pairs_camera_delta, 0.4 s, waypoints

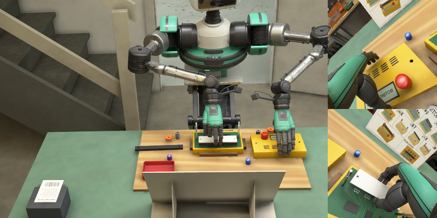R 213 116 1842, 7 85 52, -6 53 -85, 40, tips 15 17 124, 24 72 126, 7 72 126, -10 40 66, -21 39 59. L 451 137 1842, 6 85 52, 4 -52 85, 96, tips 14 29 114, 21 -122 114, 4 -122 116, -12 -122 112, -29 -116 93. Base. Camera 1151, -6 -85 -53

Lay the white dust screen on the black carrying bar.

R: position x=-1 y=-4 z=-2 grip=-18 thumb thumb_x=+1 thumb_y=+20 thumb_z=-4 index index_x=-1 index_y=-10 index_z=-3 middle middle_x=-1 middle_y=-8 middle_z=-3 ring ring_x=+0 ring_y=+0 ring_z=-3 little little_x=+0 little_y=+0 little_z=-3 | L: position x=-2 y=-12 z=-7 thumb thumb_x=+0 thumb_y=+1 thumb_z=-1 index index_x=+0 index_y=-1 index_z=+0 middle middle_x=+0 middle_y=-2 middle_z=-1 ring ring_x=+0 ring_y=-2 ring_z=-1 little little_x=+0 little_y=-3 little_z=-3 | base forward=+0 left=+0 turn_left=+0.0
